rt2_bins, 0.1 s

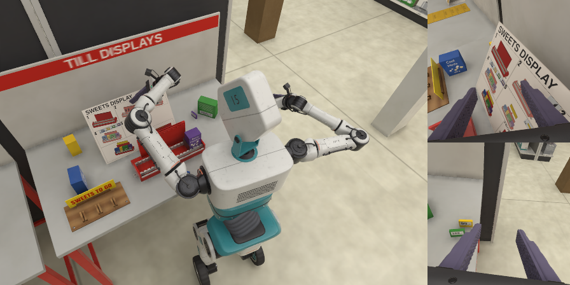R 479 -379 1029, 82 4 -57, 5 -100 0, 64. L 555 343 1118, 12 76 -64, 99 -15 0, 79. Base. Camera -469 392 2108, 56 -27 -79, -37 -93 5

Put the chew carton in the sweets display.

0 128 128 127 128 128 128 128 128 127 128 128 128 128 97 124 128 121
